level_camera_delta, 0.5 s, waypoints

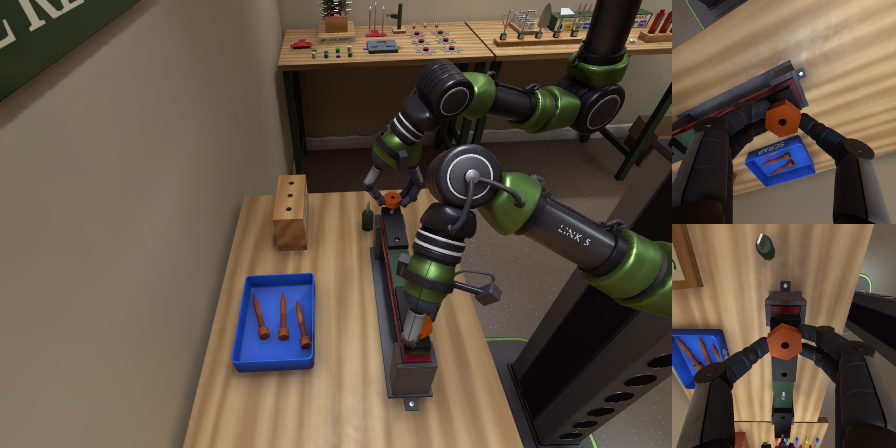R 98 492 582, 0 100 0, 99 0 14, 27, tips 0 -22 144, 12 23 146, -12 22 146. L 106 493 293, 0 100 0, -47 0 -88, 27, tips 0 22 144, 12 -23 146, -12 -23 146. Base. Camera 684, -2 69 72, 100 3 0

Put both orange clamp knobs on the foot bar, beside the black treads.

R500510500500500500485t500518493i500482493m500483494 L500512500500500500485t500474489i500526490m500524491 B500500500
